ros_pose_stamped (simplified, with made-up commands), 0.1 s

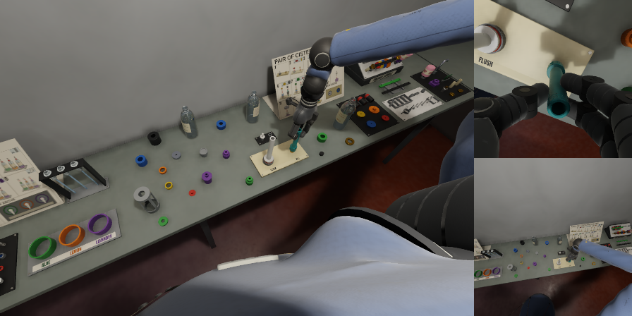R 598 -486 142, 0 0 -100, 43 -90 0, 9, tips 0 -15 176, 15 17 177, -15 16 178. Base. Head -21 57. Camera 122 -35 891, 51 -19 -84, -36 -93 0
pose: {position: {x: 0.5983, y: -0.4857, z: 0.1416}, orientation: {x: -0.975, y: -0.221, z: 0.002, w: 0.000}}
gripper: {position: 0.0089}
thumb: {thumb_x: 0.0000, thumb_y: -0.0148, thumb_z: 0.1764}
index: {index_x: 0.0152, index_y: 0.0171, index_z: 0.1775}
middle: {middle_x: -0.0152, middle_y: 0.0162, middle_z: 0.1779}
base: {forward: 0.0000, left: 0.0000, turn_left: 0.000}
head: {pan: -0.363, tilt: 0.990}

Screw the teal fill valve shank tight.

pose: {position: {x: 0.5997, y: -0.4859, z: 0.1420}, orientation: {x: -0.999, y: -0.051, z: 0.000, w: 0.000}}
gripper: {position: 0.0000}
thumb: {thumb_x: 0.0000, thumb_y: -0.0080, thumb_z: 0.1739}
index: {index_x: 0.0152, index_y: 0.0130, index_z: 0.1760}
middle: {middle_x: -0.0152, middle_y: 0.0100, middle_z: 0.1755}
head: {pan: -0.360, tilt: 0.989}
